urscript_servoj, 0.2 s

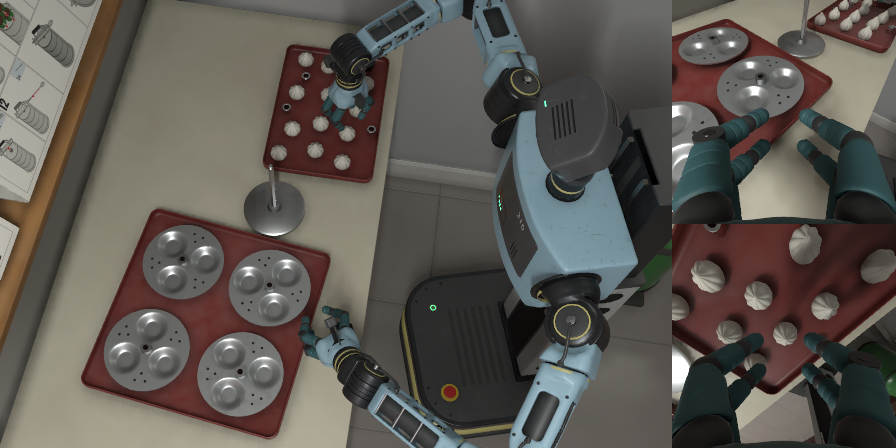R joints 103 94 -111 119 -95 84 -1, 366 -406 833, 0 0 -100, -90 -45 0, 39, tips 19 -28 131, 19 27 131, -19 27 131, -19 -28 131. L joints 63 60 -85 108 -74 28 -133, 490 79 821, 28 -77 -57, -94 -35 1, 29, tips 19 23 131, 19 -22 131, -19 -22 131, -19 23 131. Torso joints 608. Base. Camera 569 612 2390, -8 -43 -90, -99 13 3
servoj([1.7997, 1.6426, -1.9305, 2.0852, -1.6524, 1.4649, -0.0121]) # right
rq_move(167) # right
set_thumb([0.019, -0.028, 0.131]) # right
set_index([0.019, 0.027, 0.131]) # right
set_middle([-0.019, 0.027, 0.131]) # right
set_ring([-0.019, -0.028, 0.131]) # right
servoj([1.0952, 1.0386, -1.4776, 1.8916, -1.2940, 0.4913, -2.3139]) # left
rq_move(189) # left
set_thumb([0.019, 0.023, 0.131]) # left
set_index([0.019, -0.022, 0.131]) # left
set_middle([-0.019, -0.022, 0.131]) # left
set_ring([-0.019, 0.023, 0.131]) # left
set_torso([0.608])
set_base([0.000, 0.000, 0.0000])

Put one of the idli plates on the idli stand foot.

servoj([1.7999, 1.6454, -1.9302, 2.0869, -1.6530, 1.4644, -0.0128]) # right
set_index([0.019, 0.028, 0.131]) # right
set_middle([-0.019, 0.028, 0.131]) # right
set_ring([-0.019, -0.027, 0.131]) # right
servoj([1.0955, 1.0398, -1.4781, 1.8936, -1.2946, 0.4907, -2.3123]) # left
rq_move(188) # left
set_index([0.019, -0.023, 0.131]) # left
set_middle([-0.019, -0.023, 0.131]) # left
set_base([0.033, 0.012, -0.1072])
